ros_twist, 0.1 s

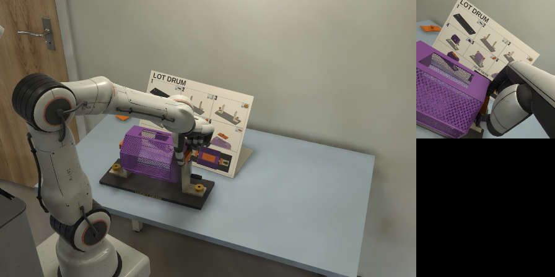R 521 15 163, 1 10 -100, 98 20 3, 27, tips 21 33 176, 20 99 178, 9 64 89, -14 61 80, -32 59 72. Base. Camera -487 -734 1116, 68 45 -58, 56 -83 1

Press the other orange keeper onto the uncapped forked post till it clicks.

twist: {linear: {x: -0.002, y: 0.000, z: -0.014}, angular: {x: 0.00, y: 0.00, z: 0.00}}
gripper: {position: 0.012}
thumb: {thumb_x: -0.026, thumb_y: -0.206, thumb_z: 0.074}
index: {index_x: -0.037, index_y: 0.203, index_z: 0.077}
middle: {middle_x: 0.000, middle_y: 0.000, middle_z: 0.000}
ring: {ring_x: 0.000, ring_y: 0.000, ring_z: 0.000}
little: {little_x: 0.000, little_y: 0.000, little_z: 0.000}
cmd_vel: {linear: {x: 0.000, y: 0.000}, angular: {z: 0.00}}
